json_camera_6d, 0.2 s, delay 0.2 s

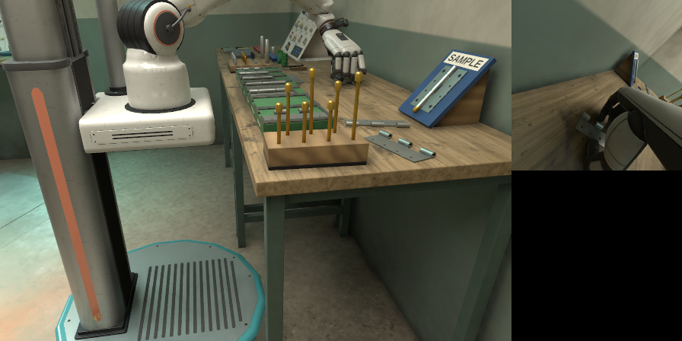R 333 -316 1336, 5 91 41, 50 33 -80, 27, tips 23 33 154, 23 100 156, 9 62 105, -14 57 94, -31 55 85. Base. Camera 1118, -2 -90 -43
{"arm": {"position": [0.333, -0.316, 1.336], "rotation": [0.867, -0.245, 0.434, 0.495, 0.331, -0.803], "gripper": 0.027, "thumb": [0.023, 0.033, 0.154], "index": [0.023, 0.100, 0.156], "middle": [0.009, 0.062, 0.105], "ring": [-0.014, 0.057, 0.094], "little": [-0.031, 0.055, 0.085]}, "base": [0.000, 0.000, 0.000]}

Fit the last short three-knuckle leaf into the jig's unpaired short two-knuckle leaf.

{"arm": {"position": [0.333, -0.315, 1.337], "rotation": [0.867, -0.247, 0.433, 0.496, 0.331, -0.803], "gripper": 0.021, "thumb": [0.024, 0.039, 0.155], "index": [0.024, 0.096, 0.156], "middle": [0.009, 0.062, 0.105], "ring": [-0.014, 0.057, 0.094], "little": [-0.030, 0.056, 0.084]}, "base": [0.000, 0.000, 0.000]}
